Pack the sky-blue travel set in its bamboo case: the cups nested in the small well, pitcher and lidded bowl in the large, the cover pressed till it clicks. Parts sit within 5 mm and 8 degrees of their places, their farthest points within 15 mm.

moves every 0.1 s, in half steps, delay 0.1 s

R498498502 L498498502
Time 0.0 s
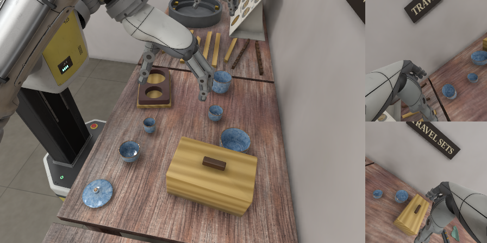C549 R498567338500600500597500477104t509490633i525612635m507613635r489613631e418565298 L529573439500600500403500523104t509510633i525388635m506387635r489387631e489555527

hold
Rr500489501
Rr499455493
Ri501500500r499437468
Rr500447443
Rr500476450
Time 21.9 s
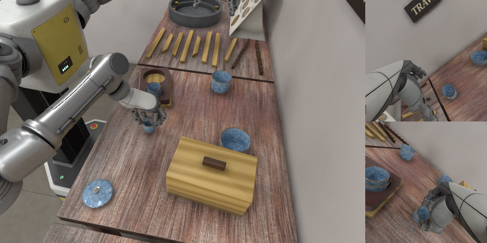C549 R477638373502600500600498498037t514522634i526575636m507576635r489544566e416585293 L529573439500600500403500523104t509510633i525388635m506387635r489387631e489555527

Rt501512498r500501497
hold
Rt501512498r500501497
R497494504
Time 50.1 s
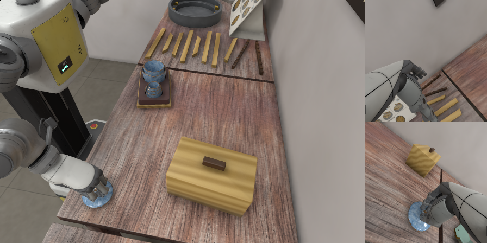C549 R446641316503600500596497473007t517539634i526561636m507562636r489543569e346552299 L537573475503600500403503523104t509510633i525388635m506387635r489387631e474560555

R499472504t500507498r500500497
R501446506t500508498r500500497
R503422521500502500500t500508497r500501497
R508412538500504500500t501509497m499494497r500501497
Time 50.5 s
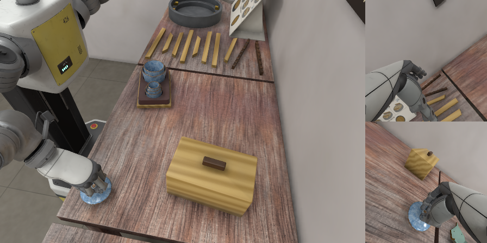C549 R446634316503600499596497473007t517538634i525561635m507562636r489543565e344551301 L537573475503600500403503523104t509510633i525388635m506387635r489387631e474560555

R515418559500506500500t501510497i500496499r500501497
R518432576t501511497m499493497
R523446587500504500500t500510497r500501498
R524458593500504500500t500509497i499496499
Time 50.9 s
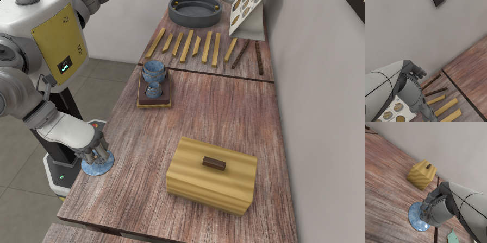C549 R449618330503600499595497470005t517540634i526560635m506562635r489545562e345552300 L537573475503600500403503523104t509510633i525388635m506387635r489387631e474560555

R525468597500504500500t500509497r500502499 L498498502
R525476599500504500500t500509497e673560458
R526482601500504502500t500509497e696548478
R526486605500504502500t500509497e706532506
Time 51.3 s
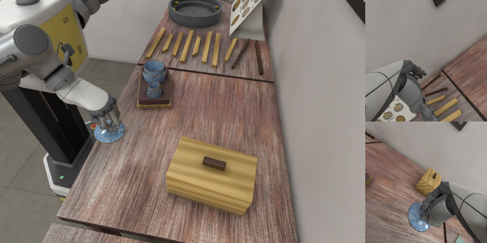C549 R454612348503600499594497467005t517540634i526560635m506561635r489546560e373563289 L537573475503600500403503523104t509510633i525388635m506387635r489387631e474560555

R526492605500504500500t500509497e703518536
R526494605500504500500t500509497e689502558
R526496603500504500500t500509497e662472578
R524498603500504502500t500509497e630440589
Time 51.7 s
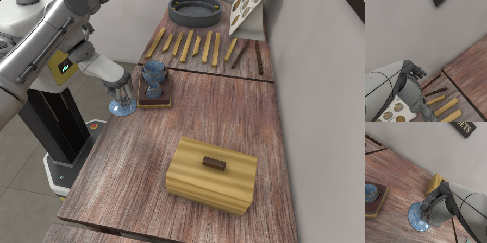C549 R460610373503600499593497463005t517540634i526560635m506561635r489547560e415567296 L537573475503600500403503523104t509510633i525388635m506387635r489387631e474560555

R524498603500504500500t499509497e606424600
R524500603500504500500t499509497e586418607
R525500601500504500500t499509497e572422611
R525500599500504500500t499509497e568448610
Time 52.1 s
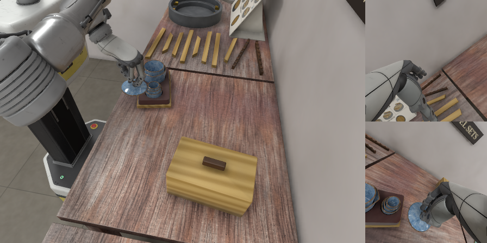C549 R465610392502600498592497460005t517540634i526560635m506561635r489547560e439552318 L537573476503600500403503523104t509510633i525388635m506387635r489387631e474560555

R523502599502504498500t499509497e560462609
R523504599502504498500t499509497e550466609
R523506599502504498500t499509497e546480608
R523508597502504500500t499509497
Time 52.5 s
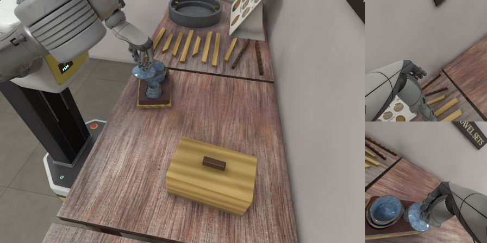C549 R472611417502600498590497457005t517540634i526560635m506561635r489547560e452541343 L537573476503600500403503523104t509510633i525388635m506387635r489387631e474560555

R523512587t499509497
R519516572502502498500t499509497
R511520546502502498500t499509497
R504520525t498509497
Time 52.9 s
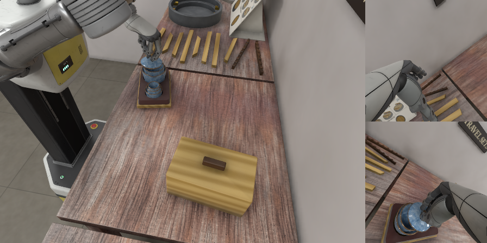C549 R476615434502600498589497455005t517540634i526560635m506561635r489547560e460541363 L537573476503600499403503523104t509510633i525388635m506387635r489387631e474560555

R499512508t498509497
Rt498509497
Rt498509497
Rt498509497
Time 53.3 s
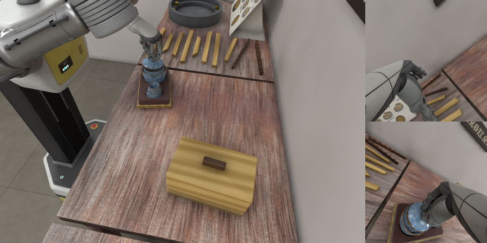C549 R477617436502600499589498454005t517540634i526560635m506561635r489547560e462543367 L537573476503600499403503523104t509510633i525388635m506387635r489387631e474560555

R498498500t498509497
Rt498509497
Rt498509497
R497498495t498509497
Rt498509497
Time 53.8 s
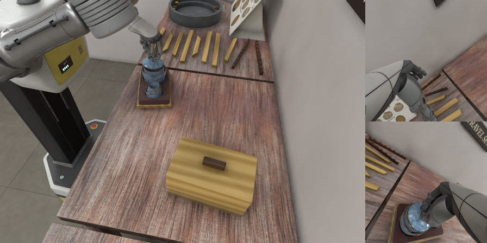C549 R477617437502600499589498454005t517540634i526560635m506561635r489547560e462543367 L537573476503600499403503523104t509510633i525388635m506387635r489387631e474560555

Rt498509497i499496498
Rt498509497
Rt497509497
R498500500499500496500t497507498i499498499m501495498
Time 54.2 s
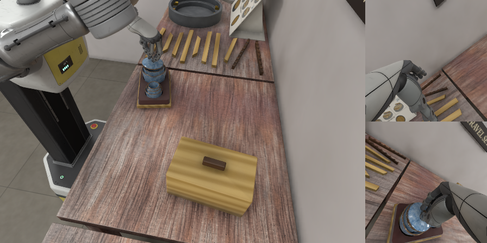C549 R477617436502600499589498454003t517541633i525559634m506561635r489547560e462543367 L537573476503600499403503523104t509510633i525388635m506387635r489387631e474560555

R498506500499500492500t500503499
R498508500499500492500t499500500m500501500
R498510500t499500500
Rt499500500m500501501r500499501
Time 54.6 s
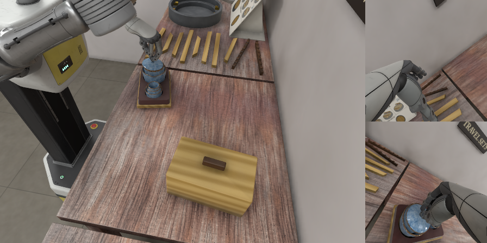C549 R477618436506600498589494454000t518545632i525558634m507556633r489547560e462543368 L536573476503600499403503523104t509510633i525388635m506387635r489387631e474560555

R498498498t499500500
Rt499500500
Rt499500500
R498500500t499501500
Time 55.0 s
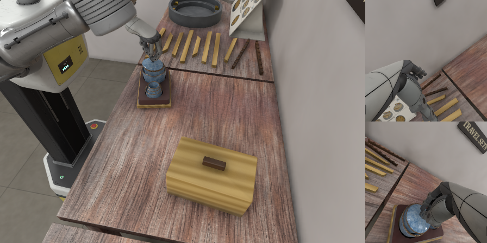C549 R477618436506600498589493454000t518544632i525558634m507557633r489546561e462543368 L537573476503600499403503523104t509510633i525388635m506387635r489387631e474560555

Rt499501500
R498498498t499500500
Rt499500500
hold
Rt499501500
Rt499501500
Rt499501500
Rt499501500
Rt499501500
hold
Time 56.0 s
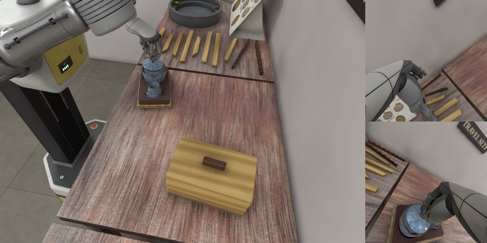C549 R477618436506600498589493454000t518545633i525558634m507557634r489546561e462543368 L537573476503600499403503523104t509510633i525388635m506387635r489387631e474560555

Rr500500501
Rt499496500i500503501m500504501r500499504
Rt498491501i501508501m500509501r500498507
Rt498489501i501509501m500510501r500497508
Rt498490502i501507501r500499506
Rt499495501
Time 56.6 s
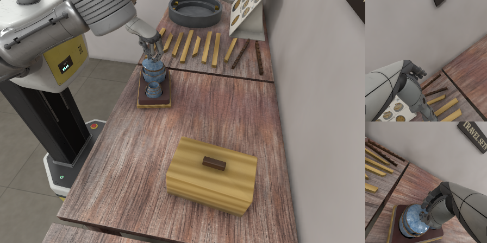C549 R477618436506600498589493454012t516537634i526565635m507565635r489543568e462543368 L537573476503600499403503523104t509510633i525388635m506387635r489387631e474560555

R496498499500500502500t500499500
R498502500501500506500
R500506500503500509500
R500506500504500513500
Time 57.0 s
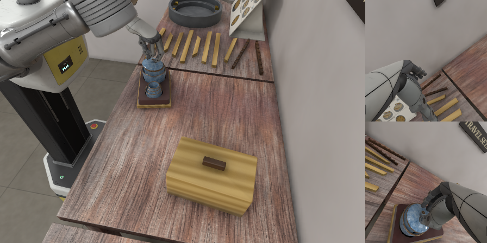C549 R477618437503600498589496454019t516533634i526568636m507568635r489543571e462543368 L537573476503600499403503523104t509510633i525388635m506387635r489387631e474560555

R498506500502500512500
R498506500501500508500
R496508499501502504500t500502500i500497500m500498500
R496506499t501504500i500495500m500495500
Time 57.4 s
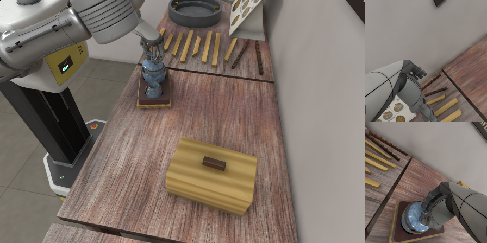C549 R477620437496600500589503454018t516533634i526568636m507568635r489543571e463546366 L537573476503600499403503523104t509510633i525388635m506387635r489387631e474560555

Ri500494500
R498502498t501504500i500494500m500495500
Rt501505500i500494500m500501500
Ri499499500
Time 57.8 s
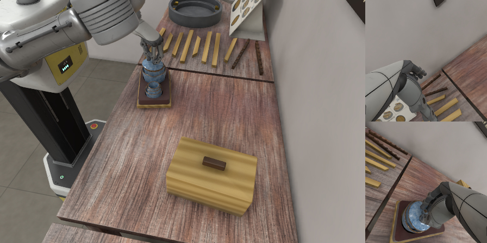C549 R477620437495600500588504454012t516535635i526562636m507564636r489543571e463547366 L537573476503600499403503523104t509510633i525388635m506387635r489387631e474560555

Rt501506499
Rt501507500
hold
Rt501507500i500499499m500499500
Rt501505498i500496498m500498499
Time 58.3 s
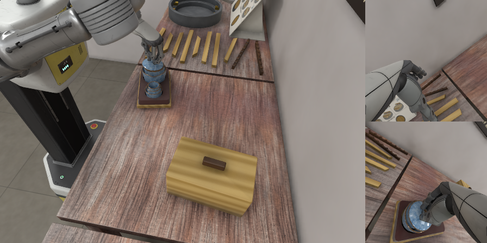C549 R477620437495600500588504454010t516539636i526563636m507566636r489543571e463547366 L537573476503600499403503523104t509510633i525388635m506387635r489387631e474560555

Rt501509496i499494498m500496498r500500499
Rt501513495i499492498m500494498r500500497
R498502498t501514495m500494498
R498498498t501513496r500500497
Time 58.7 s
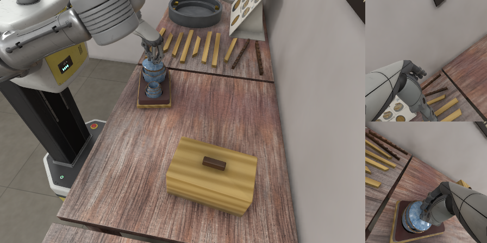C549 R477620437495600500588504454007t517540635i526561636m507565635r489544570e463547366 L537573476503600499403503523104t509510633i525388635m506387635r489387631e474560555

R498494498499500496500t501513496i498494498r500500497
R499494496498498489500t501513496r500500497
R499494496498498486500
Rt501513496r500501497
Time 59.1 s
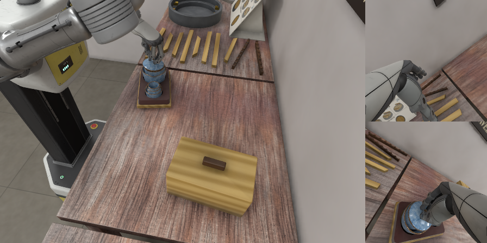C549 R477620437499600500589501454006t517541634i526561636m507565635r489544566e463546366 L537573476503600499403503523104t509510633i525388635m506387635r489387631e474560555

Rt501513496
Rt501513496r500501497
Rt501512496r500501497
R496500499498500498500t501512496
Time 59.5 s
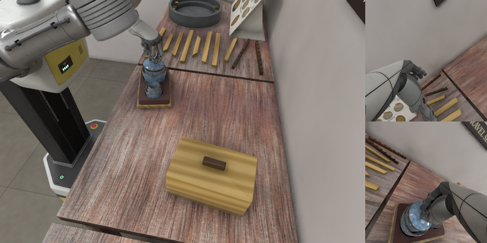C549 R477619436502600499589498454006t517541635i526561636m507565635r489545563e462545367 L537573476503600499403503523104t509510633i525388635m506387635r489387631e474560555

R496502501497500493500t501512496r500501498
R496502501497502491500t501512496r500501499
R496502499t501512496
R498504500499500496500t501507498i499496499m500497499
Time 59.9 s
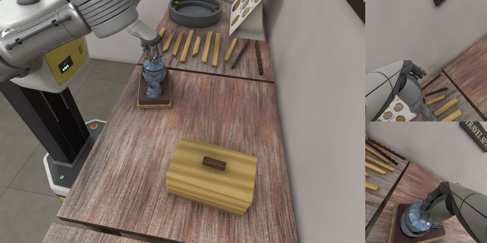C549 R477620437506600498589494454006t517541635i526561636m507565635r489546560e462544369 L537573476503600499403503523104t509510633i525388635m506387635r489387631e474560555

Rt500501500i500499500m500499500
R496502497500500500500t500499500i500501500m500501500r500499500
R496500497
Rt500499500i500501500m500501500
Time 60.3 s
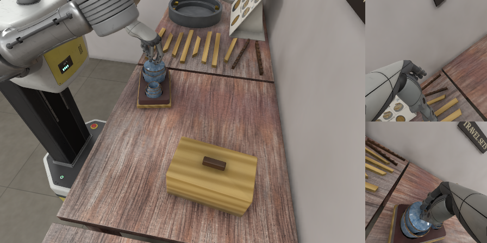C549 R477621437508600497588492454007t517540635i526561636m507565636r489546560e463544370 L537573476503600499403503523104t509510633i525388635m506387635r489387631e474560555

Rt500499500i500501500m500501500
Rt499496500i500504500m500504500
Rt499493499i499506499m500506499r500499505
Rt499493499i499504499m500503499r500498508
Rt499494500m499500500r500499508
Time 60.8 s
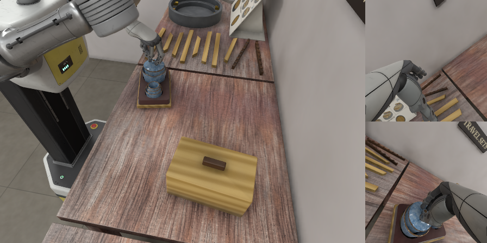C549 R477621437507600497588492454013t516538635i526565636m507569636r489545560e463544370 L537573476503600499403503523104t509510633i525388635m506387635r489387631e474560555

Rt500499500m500498500r500500506
R498488498502500502500t500502500m500497500
R501464496503504507500m500497500r500500502
R505446481505512507500t500497500i500504500m500502500e476468470
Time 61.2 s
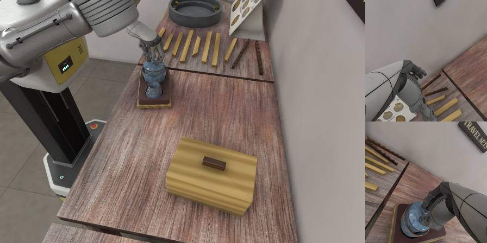C549 R477620437507600498588493454020t516532634i525568635m507569635r489544570e462544369 L537573476503600499403503523104t509510633i525388635m506387635r489387631e474560555

R516440452503522505500e462452456
R526446425502530502500e456448448
R532460410500534500500e463468439
R535472404500534500500e474492437
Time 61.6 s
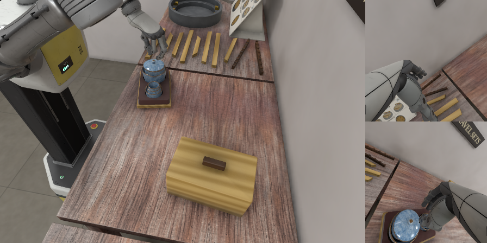C549 R481609428502600499581498441025t515530634i525571635m507571635r489544571e455535361 L537573476503600499403503523104t509510633i525388635m506387635r489387631e474560555

R538482401498534500500e477504438
R538488401498534500500e469488451
R536490402498534500500e466484456
R534490402498534498500e475498455
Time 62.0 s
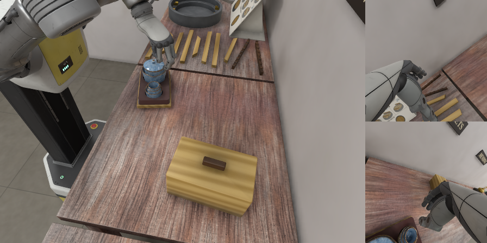C549 R490605407502600499563498423026t515530634i525572635m507571635r489544571e449533348 L537573476503600499403503523104t509510633i525388635m506387635r489387631e474560555

R536494400498534498500e483512455
R538496399500532500500e486516457
R538498399500532500500
R536498400498534500500
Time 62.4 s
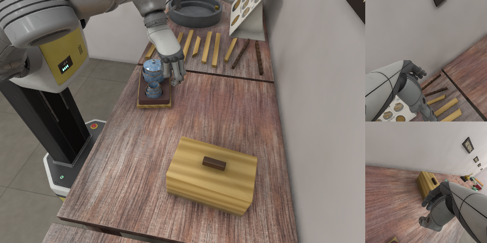C549 R498604386502600499542498409026t515529634i525572635m507571635r489544571e444533338 L537573476503600499403503523104t509510633i525388635m506387635r489387631e473560555

R534500402498534500500e488502484
R536500402498534500500e491498491
R538498403498534498500e498510489
R536502400498534500500e506522487
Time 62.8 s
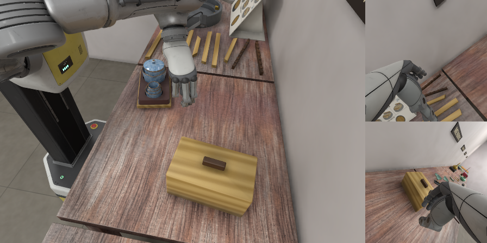C549 R506604365500600498518498402026t515529634i525572635m507571635r489544571e441535332 L537573476503600499403503523104t509510633i525388635m506387635r489387631e473560555

R536504400498532500500e510524489
R538504401498532498500
R536508402498534498500
R535510408498532500500
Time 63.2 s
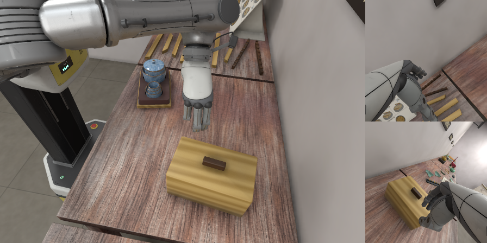C549 R515604343500600498493498400026t515529634i525572635m507571635r489544571e442539329 L537573476503600499403503523104t509510633i525388635m506387635r489387631e473560555

R531514418498528500500
R524518435498524498500
R515524458498516498500
R505522481500508498500
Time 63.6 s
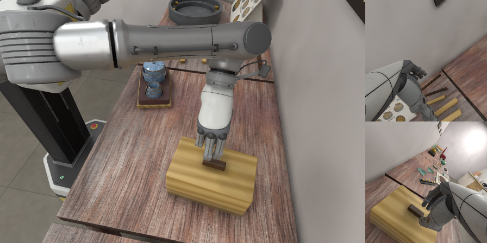C549 R522607327499600498474497404026t515529634i525572635m507571635r489544571e447546330 L537573476503600499403503523104t509510633i525388635m506387635r489387631e473560555

R501512494
hold
R498498500498500500500
hold
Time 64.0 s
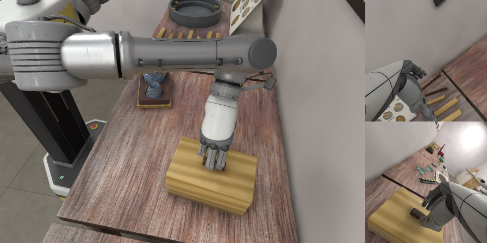C549 R523611323499600498468498405026t515529634i525572635m507571635r489544571e448548330 L537573476503600499403503523104t509510633i525388635m506387635r489387631e473560555

R498504502
R498520502
R498530502
R498530502
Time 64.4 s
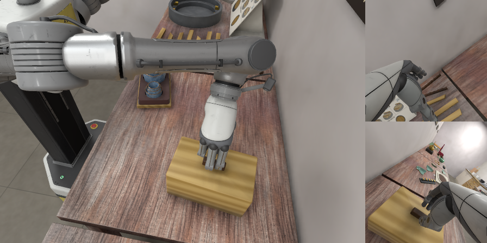C549 R523613323499600497468497405026t515529634i525572635m507571635r489544571e448549330 L537573476503600499403503523104t509510633i525388635m506387635r489387631e473560555

R498520502t500503500i500498500m500498500
R496510499t501505500i500496500m500495500
R496504499
Rt501504500i500496500m500495500
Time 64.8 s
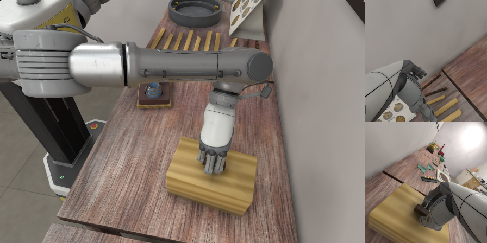C549 R524618323499600497468497405022t515532634i525570635m507569635r489544571e449551329 L537573476503600499403503523104t509510633i525388635m506387635r489387631e473560555

Rt501503500i500496500m500495500
Rt500503500i500496500m500501500
Rt500499500i501500500m500499499
Rt501508498i499497499m500495498
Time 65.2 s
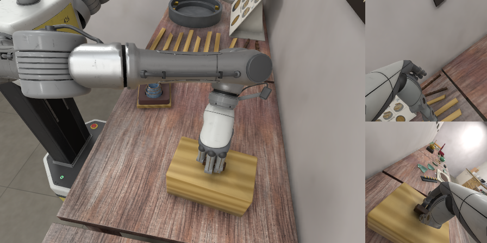C549 R523618323499600497468497405015t516535634i525566636m507566636r489544571e449552329 L537573476503600499403503523104t509510633i525388635m506387635r489387631e473560555

Rt502519494i498491497m499489496r500500497
Rt503527489i498486495m499486494
Rt502526489i498487495r500500497
R498488500500498500500t502526489i498487495m499486493r500500497
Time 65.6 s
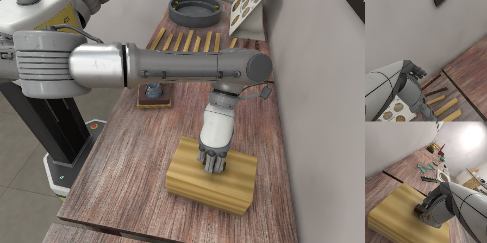C549 R523618323499600497468497405011t516538634i526565635m507565635r489544568e449552329 L537573476503600499403503523104t509510633i525388635m506387635r489387631e473560555

R496464501500492500500t502525489r500500497
R493434507500484500500t502525490r500500497
R487410518500470500500t502525490m500486494r500501497
R480404535500458500500t502525490r500501497
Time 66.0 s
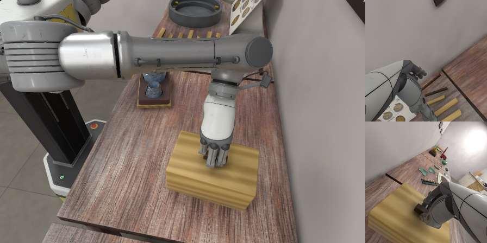C549 R523609324499600497477497403011t516538634i525565635m506565635r489544565e447548329 L537573475503600499403503523104t509510633i525388635m506387635r489387631e473560555

R473412554500454500500t502526489r500501497
R469424568500454500500t502526489r500501498
R465440580500454500500t502526489r500501498
R460454587502454500500t502526489r500501499e465462501
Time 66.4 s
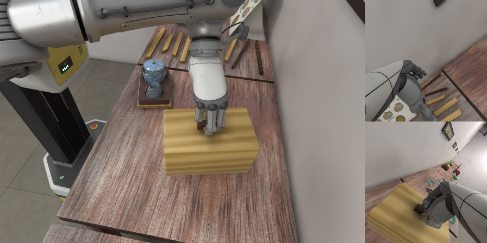C549 R518593334500600497506497400011t516538634i525565635m507565635r489545561e437536327 L537573476503600499403503523104t509510633i525388635m506387635r489387631e473560555

R457464592502456500500t502526489
R455472594502456500500t501525489
R454480596502454500500t501525489
R457486594502454500500t501525489
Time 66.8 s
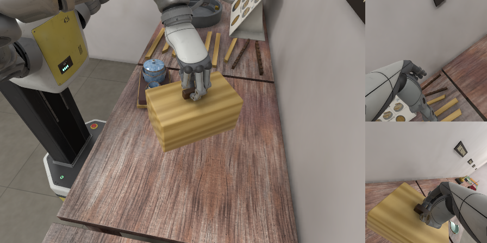C549 R510586354502600497539497408011t516538634i525565635m507565635r489546560e429529326 L537573476503600499403503523104t509510633i525388635m506387635r489387631e473560555

R456490596502454502500t501525490
R456494596502454502500t501525490
R454496596502456500500t501525490
R454498598502456500500t501525490e503488517
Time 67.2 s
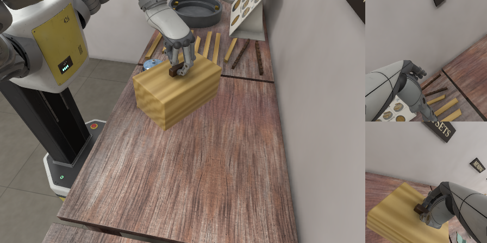C549 R500584377502600497571497430011t516538633i525565635m507564635r489546560e427526327 L537573476503600499403503523104t509510633i525388635m506387635r489387631e473560555

R456500598502454500500t501525490e507488519
R456500596502454500500t501525490m499486493e511492520
R456502596502454502500t501525490e515496521
R456504596502454502500t501525490e521498524
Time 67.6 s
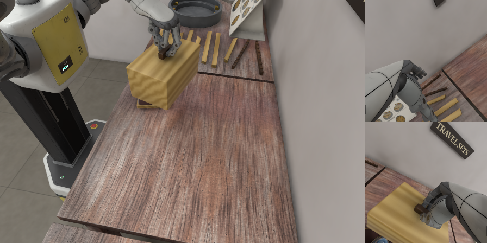C549 R490584398503600498590496457011t516537633i525565635m507564635r489546560e427523331 L537573476503600499403503523104t509510633i525388635m506387635r489387631e473560555

R456504596502454500500t501525490e522498526
R457508592502456500500t501525490i498488496e526500526
R461512581502460500500t501526490e526504526
R470518564502468500500t501525490
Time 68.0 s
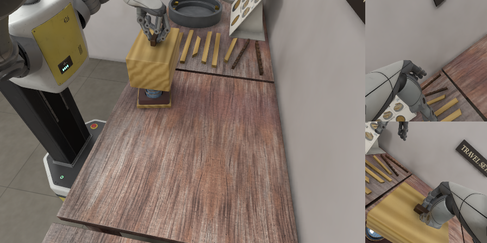C549 R481587418503600498599497490011t516537633i525565635m508564635r489546560e432521337 L537573476503600499403503523104t509510633i525388635m506387635r489387631e474560555

R481522542504478501500t501525490
R491522521504488503500t501526490
R495512505502494502500t501526490m498485493
Rt501526490
